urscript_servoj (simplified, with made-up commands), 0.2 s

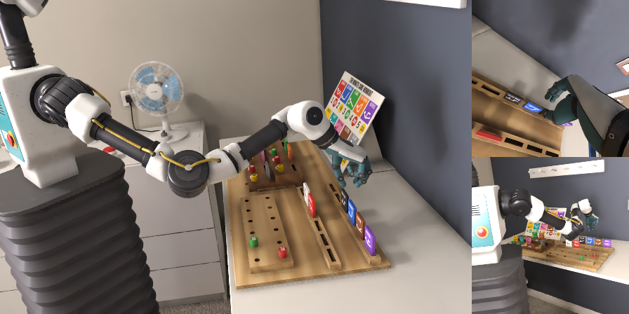R joints 29 48 72 25 -74 29, 495 -637 1053, 0 1 -100, 73 -68 -1, 20, tips 14 30 125, 23 64 126, 6 65 125, -10 41 66, -21 39 60. Torso joints 457. Base. Camera -342 -1178 1574, 60 70 -39, 72 -68 -12
servoj([0.5028, 0.8364, 1.2611, 0.4322, -1.2889, 0.5148])
rq_move(202)
set_thumb([0.014, 0.030, 0.125])
set_index([0.023, 0.064, 0.126])
set_middle([0.006, 0.065, 0.125])
set_ring([-0.010, 0.041, 0.066])
set_little([-0.021, 0.039, 0.060])
set_torso([0.457])
set_base([0.000, 0.000, 0.0000])

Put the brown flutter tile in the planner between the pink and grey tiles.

servoj([0.4296, 0.9280, 1.1861, 0.5752, -1.1538, 0.4315])
set_thumb([0.015, 0.030, 0.124])
set_middle([0.006, 0.064, 0.126])
set_base([0.000, 0.000, -0.0003])
